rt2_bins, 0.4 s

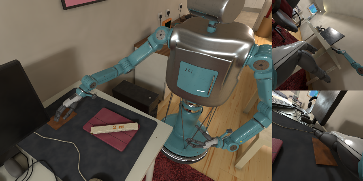R 653 -499 755, 35 8 -93, 86 -41 29, 17, tips 68 88 86, 30 116 117, 6 123 125. L 293 97 660, -8 -98 17, -100 9 2, 96, tips 15 12 123, 21 -106 124, 4 -106 125. Camera 928 135 1432, -63 -44 -64, -57 82 0

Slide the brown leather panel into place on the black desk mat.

0 157 118 118 127 128 130 210 128 128 128 128 128 128 128 128 128 128 128 128 128 128 128 0 128 128 128 128 128 128 128 128 128
